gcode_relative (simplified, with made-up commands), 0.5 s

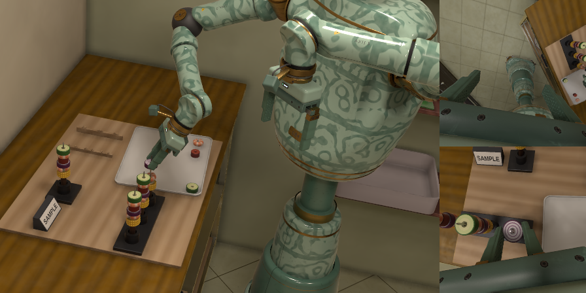R 398 -280 173, 45 -22 -87, -44 -90 0, 32. L 409 211 560, 0 0 -100, 0 -100 0, 110. Base. Camera 1271 1033 1254, -54 -64 -54, -80 58 12

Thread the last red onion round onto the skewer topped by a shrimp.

T1 G91 G1 X0.4 Y0.2 Z-39.4 A0.0 B0.0 C0.0 S25.7
